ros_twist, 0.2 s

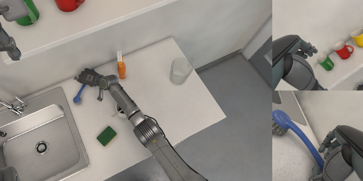R 926 -60 9, 39 10 -92, 61 72 34, 21, tips 19 29 128, 20 84 130, 8 52 88, -12 48 79, -25 46 71. L 639 -20 862, 33 -4 -94, -94 12 -33, 114, tips 18 13 147, 25 -124 148, 5 -124 149, -15 -125 145, -33 -123 122. Camera 326 -111 1110, 35 -17 -92, -44 -90 0

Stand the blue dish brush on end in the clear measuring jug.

right_twist: {linear: {x: -0.037, y: -0.067, z: -0.014}, angular: {x: 0.01, y: 0.34, z: -0.52}}
right_gripper: {position: 0.023}
right_thumb: {thumb_x: 0.000, thumb_y: 0.000, thumb_z: 0.000}
right_index: {index_x: 0.000, index_y: 0.000, index_z: 0.000}
right_middle: {middle_x: 0.000, middle_y: 0.000, middle_z: 0.000}
right_ring: {ring_x: 0.000, ring_y: 0.000, ring_z: 0.000}
right_little: {little_x: 0.000, little_y: 0.000, little_z: 0.000}
left_twist: {linear: {x: 0.000, y: 0.002, z: 0.000}, angular: {x: 0.00, y: 0.00, z: 0.00}}
left_gripper: {position: 0.114}
left_thumb: {thumb_x: 0.000, thumb_y: 0.000, thumb_z: 0.000}
left_index: {index_x: 0.000, index_y: 0.000, index_z: 0.000}
left_middle: {middle_x: 0.000, middle_y: 0.000, middle_z: 0.000}
left_ring: {ring_x: 0.000, ring_y: 0.000, ring_z: 0.000}
left_little: {little_x: 0.000, little_y: 0.000, little_z: 0.000}
